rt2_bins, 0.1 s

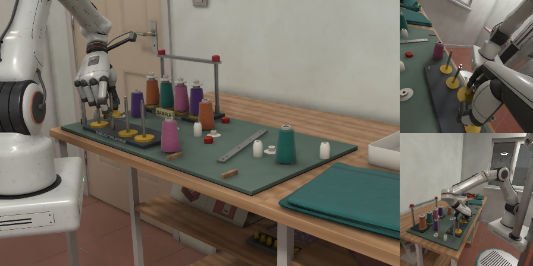R 268 428 79, 18 -7 -98, -28 -96 2, 29, tips 23 31 156, 24 100 157, 9 64 89, -15 61 79, -31 60 72. Base. Camera 281 -1173 466, 15 95 -28, 99 -17 -3

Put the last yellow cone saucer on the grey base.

0 128 128 117 128 128 128 229 128 128 128 128 128 128 128 128 128 128 128 128 128 128 128 128 128 128
